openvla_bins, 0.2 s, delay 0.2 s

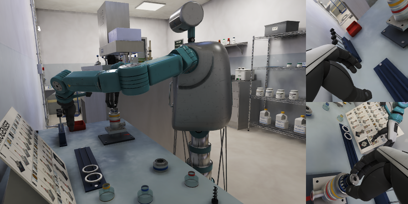R -214 18 1102, 3 98 18, -33 18 -93, 24, tips 14 27 124, 24 66 125, 6 66 125. L -351 100 867, 3 98 17, 44 14 -88, 52, tips 15 -13 125, 24 -80 126, 7 -80 126. Base. Camera 393, -3 -98 -18

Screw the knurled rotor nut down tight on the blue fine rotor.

128 128 128 127 99 123 44 128 129 128 128 129 128 128 129 128 128 128 128 128 128 128 139 128 128 128 128 128 128 128 128 128 128 128 128
